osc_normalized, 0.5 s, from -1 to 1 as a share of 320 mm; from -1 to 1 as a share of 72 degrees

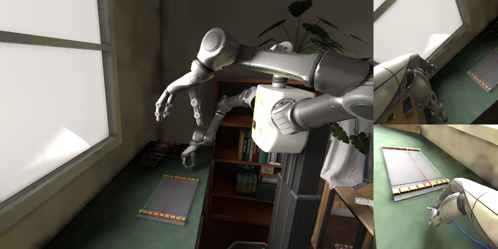R 456 -270 35, -15 26 -95, 86 50 0, 0, tips 18 43 122, 19 59 123, 7 48 70, -11 45 63. L 482 380 548, 0 0 -100, -94 34 0, 104, tips 9 10 133, 25 -112 135, 6 -113 135, -11 -113 131. Base. Camera 451 1007 718, 2 -96 -29, -100 -3 2

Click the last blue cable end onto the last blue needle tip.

[0.153, -0.108, 0.085, -0.009, 0.000, -0.245, 1.00, 0.000, 0.000, 0.000, 0.000, 0.000, 0.000, 0.000, 0.000, 0.000, 0.000, 0.000, 0.000, 0.001, 0.000, 0.000, 0.000, 0.000, 0.000, -1.00, 0.000, 0.000, 0.000, 0.000, 0.000, 0.000, 0.000, 0.000, 0.000, 0.000, 0.000, 0.000, 0.000, 0.000, 0.000]
